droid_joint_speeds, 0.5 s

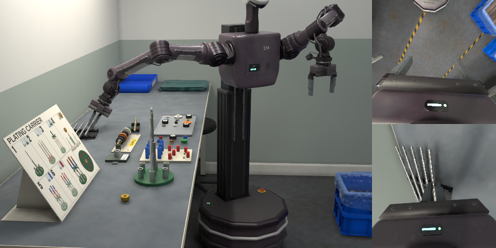R joints 141 79 72 71 47 -13 132, -123 -826 35, -1 -55 -83, 33 78 -53, 10. L joints 129 17 -118 89 -75 37 158, 506 76 231, 0 0 -100, 0 100 0, 110. Torso joints 649. Base. Camera 2021 -1296 659, -87 40 -28, 42 91 -1

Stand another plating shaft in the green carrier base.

[-0.15, -0.59, 0.33, 0.65, -0.19, -0.28, -0.83, 1.00, 0.00, 0.00, 0.00, 0.00, 0.00, 0.00, 0.00, 0.00, 0.000, 0.000, 0.000, 0.000]
